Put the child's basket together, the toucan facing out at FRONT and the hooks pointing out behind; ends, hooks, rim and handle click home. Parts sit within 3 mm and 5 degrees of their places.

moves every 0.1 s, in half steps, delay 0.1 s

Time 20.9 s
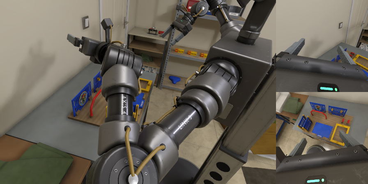C535 R546560470435573480470499595110e619507538 L457548400437507577574536557110e500564286

hold
B500500503
B498500512
B496500525
B494500539
R500498494 L501498492 B493500550
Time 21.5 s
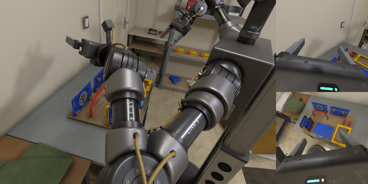C535 R544560467436573477466500594110e615507538 L458548392433507574571536560110e505564282

B492500560
B491499568
B490499574
R502500498 L502500498 B489499578
B488499580
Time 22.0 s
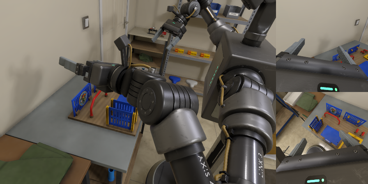C535 R533560445443573463445500584110e588507532 L467548353418507557555536575110e536565258

B488499583
B489499580
B490499576
B490499570
B491499562
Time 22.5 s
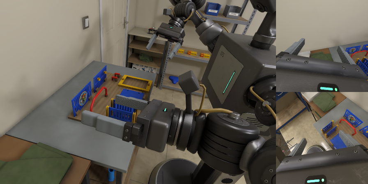C535 R529560416456573448424499565110e556507515 L491548309405507532532536588110e583566238

B492499552
L500498504 B494500541
R498500504 L498500504 B496500529
L496500504 B498500517
R496500506 L494502504
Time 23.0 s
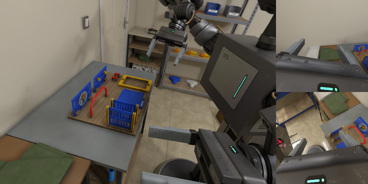C535 R530560401464573442415499552110e540507501 L509548289402507517518535592110e615565233

hold
R500500502
hold
hold
hold
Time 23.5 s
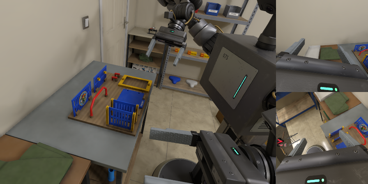C535 R529560401464573442414499552110e539507500 L509548289402507516517536592110e617564233

hold
R492510501502506500460
R482522501502514498460
R470540502504524498460
R460552503506532496460
R452562504508536495460e475492438
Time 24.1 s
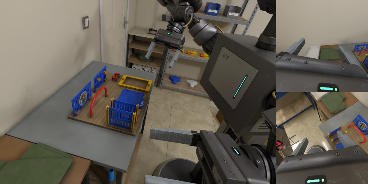C535 R527564401461574446419500558091e537507497 L509548289402507516517536592110e617564233

R448564506506540494460e483484435
R447558514506542494467e488484443
R447546520506542494500e494480448
R449542520506542494500e496480448
R453546516505542492500e490488443
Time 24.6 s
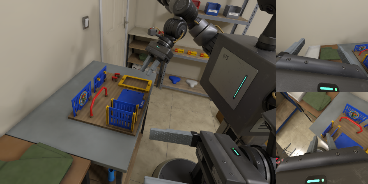C535 R514578403450579464442500581029e533505483 L509548289402507516517536592110e617564233

R463560511505542492500e480500429
R473572508503540492500e482500421
R479580508503540492500e480510417
R481580510501542492500e476526424
R483582509501542492500e470542430
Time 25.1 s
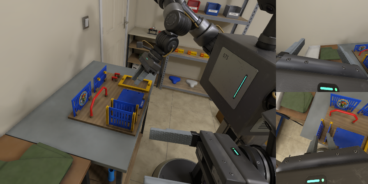C535 R506593406447584485472500596029e529504467 L509548289402507516517536592110e617564233

R483582509501540492500e476538430
R483580507501540492500e483532431
R485576507499540492500e483538441
R488570505499536492500e481546457
R490556505500528494500e482544471
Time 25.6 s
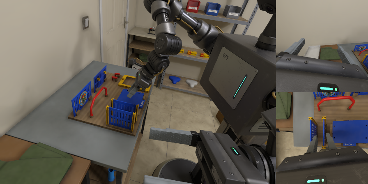C535 R501612408451587504507500600029e523513450 L509548289402507516517536592110e617564233

R490542505500520496500e486534481
R494528504500514496500e491522489
R498514502
hold
hold
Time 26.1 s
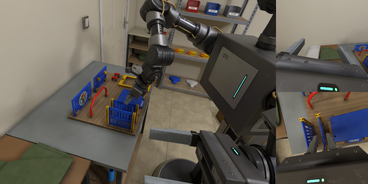C535 R499622409456589511524500597029e520520446 L509548289402507516517536592110e617564233

R494516502
R488534503
R480554506500502500500
R478556506
R482548505
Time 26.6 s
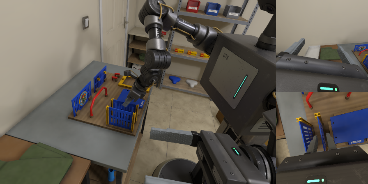C535 R497628409456589511524500597029e519525446 L509548289402507516517536592110e617564233

R488532505
R494516502
hold
R500500500
R500500500498500500470
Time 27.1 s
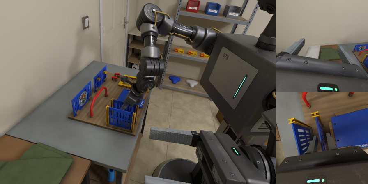C535 R494635410456589511524500597029e517532446 L509548289402507516517536592110e617564233

hold
hold
hold
hold
hold
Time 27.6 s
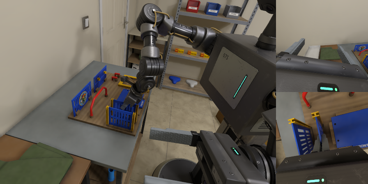C535 R494635410456589511524500597003e517532447 L509548289402507516517536592110e617564233

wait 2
R502484506
R503468518
R510458547e509456543
R516460577
R520466603
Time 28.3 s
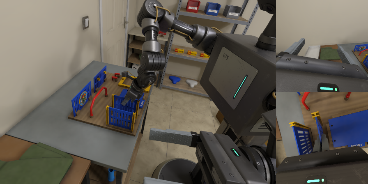C535 R496630415456589511524500597003e517528450 L509548289402507516518535592110e617564233

R521476615
R521490621
R521498619
R521506619e526526632
R521510619e537534640
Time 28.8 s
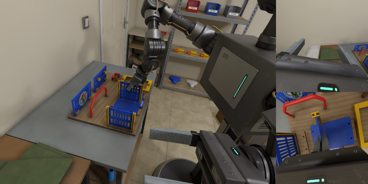C535 R501626443456589510524501597003e521523477 L509548289402507516518536592110e617564233

R521516617
R521518615
R520518599e562550624
R516516581e560550606
R510516555
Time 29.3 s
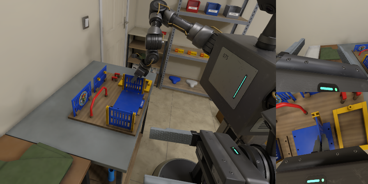C535 R505630469456589510524501597003e533532510 L509548289402507516518536592110e617564233

R507516534
R501510514
hold
R500500498
hold
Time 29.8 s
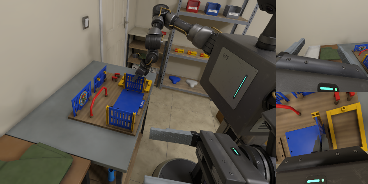C535 R506632475456589511524500597003e540538520 L509548289402507516518536592110e617564233

hold
R500502500
R500504500
R500506498
R500506500
R500504500
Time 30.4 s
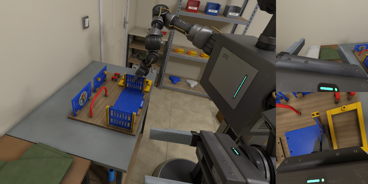C535 R507633475456589511524500597003e539539520 L509548289402507516517536592110e617564233

R502504500
R502506500
R500508500
R500506500
hold
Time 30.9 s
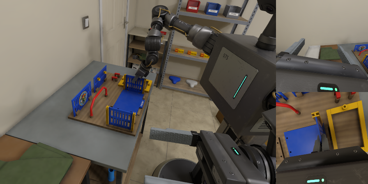C535 R507634475456589511524500597003e539540520 L509548289402507516517536592110e617564233

hold
hold
R500500500500500500527
hold
hold
hold
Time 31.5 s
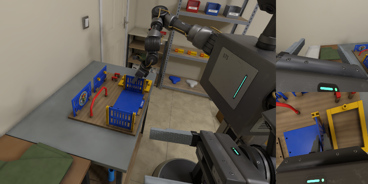C535 R507635475456589511524500597019e539540520 L509548289402507516517536592110e617564233

hold
hold
R500490500
R498474500
R496448498500500502500
R492424497500500504500
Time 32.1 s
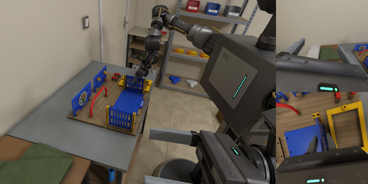C535 R507633475456589511524500597030e539539520 L509548289402507516517536592110e617564233

R491408485502500504500
R487402467502500504500e499416464
R485424439502500506500e472420428
R485458409e445436390
R489488388502500504500e432442353
